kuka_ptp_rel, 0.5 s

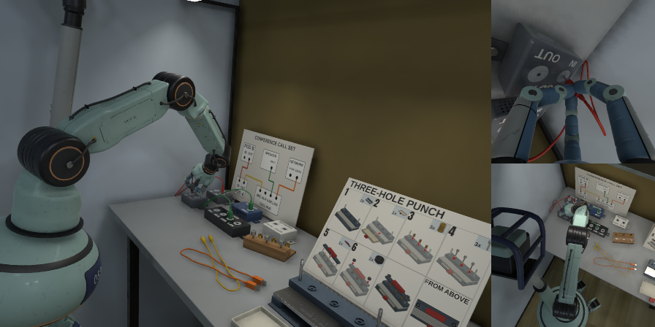R joints -43 54 78 59 47 -124, 324 575 72, -34 64 -69, -38 58 72, 1, tips 0 -6 141, 10 3 143, -10 3 143. Torso joints 257. Base. Camera 242 -911 539, 19 95 -23, 98 -18 7

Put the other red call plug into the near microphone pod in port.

PTP_REL {A1 0.04, A2 0.57, A3 -0.29, A4 0.20, A5 -0.11, A6 -0.34}
GRIP(0.0)
SET_middle({middle_x 0.0, middle_y 1.3, middle_z -0.9})
